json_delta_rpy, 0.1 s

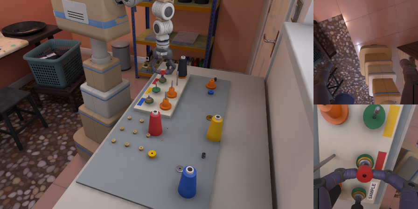R -72 -528 937, 0 0 -100, -38 92 0, 20, tips 0 -20 130, 0 16 130. L 454 134 1057, 0 0 -100, 0 -100 0, 126, tips 0 75 146, 0 -74 147. Base. Camera -893 -1055 1480, 66 45 -60, 56 -83 0

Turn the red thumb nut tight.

{"right": {"position": {"x": 0.3, "y": -0.6, "z": -0.4}, "rotation": {"roll": 0.0, "pitch": 0.0, "yaw": -12.0}, "grip": 0.04}}
